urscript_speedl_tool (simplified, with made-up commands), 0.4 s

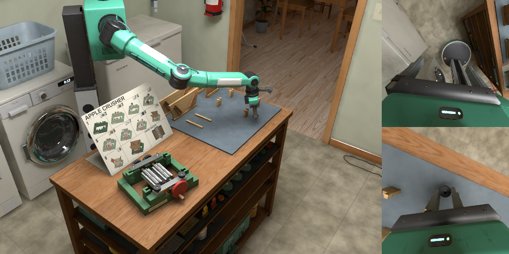R 343 1076 1643, 20 98 -3, -9 -1 -100, 29. L -230 709 2304, -1 100 0, 22 0 -98, 110. Base. Camera 1138, 0 58 82, 100 0 0

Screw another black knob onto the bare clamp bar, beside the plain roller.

right: speedl(in_tool([-0.157, 0.151, -0.070, 0.07, -0.07, -0.63]), a=5)
right: rq_move(215)
left: speedl(in_tool([-0.001, 0.002, -0.001, 0.00, 0.00, 0.00]), a=5)
left: rq_move(0)
set_base([0.000, 0.000, 0.000])
